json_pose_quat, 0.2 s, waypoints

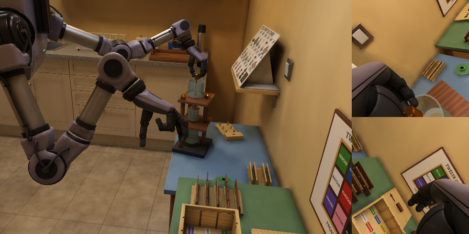R 431 -366 415, 7 -30 -95, 100 -4 8, 90, tips 15 -5 124, 25 99 125, 5 99 125, -11 40 66, -27 38 59. L 714 296 396, 0 1 -100, -76 65 1, 15, tips 15 -31 124, 22 -61 125, 5 -61 124, -12 -41 58, -27 -37 53. Base. Camera 300 -1056 792, 21 89 -40, 98 -21 5
{"right": {"position": [0.431, -0.366, 0.415], "rotation": [0.132, 0.718, 0.679, -0.079], "gripper": 0.090, "thumb": [0.015, -0.005, 0.124], "index": [0.025, 0.099, 0.125], "middle": [0.005, 0.099, 0.125], "ring": [-0.011, 0.040, 0.066], "little": [-0.027, 0.038, 0.059]}, "left": {"position": [0.714, 0.296, 0.396], "rotation": [0.001, -0.416, 0.909, 0.003], "gripper": 0.015, "thumb": [0.015, -0.031, 0.124], "index": [0.022, -0.061, 0.125], "middle": [0.005, -0.061, 0.124], "ring": [-0.012, -0.041, 0.058], "little": [-0.027, -0.037, 0.053]}, "base": [0.000, 0.000, 0.000]}

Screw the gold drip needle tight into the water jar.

{"right": {"position": [0.431, -0.367, 0.415], "thumb": [0.015, -0.005, 0.125]}, "left": {"position": [0.714, 0.295, 0.397], "rotation": [-0.001, -0.610, 0.793, 0.000], "gripper": 0.018, "thumb": [0.015, -0.030, 0.124], "index": [0.022, -0.063, 0.125], "middle": [0.005, -0.063, 0.124], "ring": [-0.012, -0.040, 0.058]}}
